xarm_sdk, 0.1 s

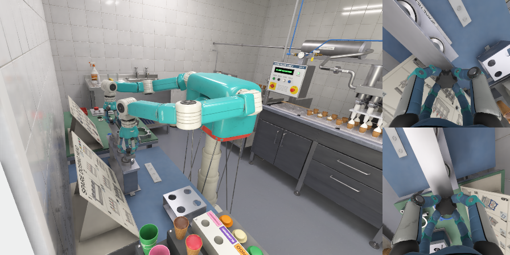R 555 -328 268, 1 1 -100, 52 -86 0, 29, tips 0 -22 122, 22 0 123, 0 21 123, -22 0 123. L 524 65 266, 0 0 -100, -99 -16 0, 29, tips 0 21 122, 21 0 122, 0 -21 123, -21 0 122. Base. Camera 666 869 736, -46 -80 -39, -88 46 8
right.set_servo_cartesian([555.2, -327.9, 267.8, -179.7, -0.5, 31.1])
right.set_gripper_position(197)
right.move_thumb(0.0, -21.5, 122.2)
right.move_index(21.6, 0.0, 123.0)
right.move_middle(0.0, 21.0, 122.5)
right.move_ring(-22.1, 0.0, 122.5)
left.set_servo_cartesian([524.3, 64.7, 265.6, 179.9, 0.1, -80.6])
left.set_gripper_position(196)
left.move_thumb(0.0, 21.3, 122.4)
left.move_index(20.9, 0.0, 122.3)
left.move_middle(0.0, -21.2, 122.9)
left.move_ring(-21.5, 0.0, 122.4)
base.move(0.0, 0.0, 0.0)

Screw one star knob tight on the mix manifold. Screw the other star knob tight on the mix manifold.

right.set_servo_cartesian([554.8, -328.1, 269.2, -179.7, -0.6, 30.2])
right.set_gripper_position(96)
right.move_thumb(0.0, -9.1, 116.3)
right.move_index(-0.4, 0.0, 112.0)
right.move_middle(-1.0, -1.0, 111.5)
right.move_ring(-4.1, 1.0, 114.6)
left.set_servo_cartesian([523.3, 65.0, 267.9, 179.9, 0.1, -81.8])
left.set_gripper_position(96)
left.move_thumb(0.0, 2.0, 111.6)
left.move_index(-5.6, 0.0, 107.4)
left.move_middle(2.0, 8.8, 104.5)
left.move_ring(5.1, 0.0, 107.5)
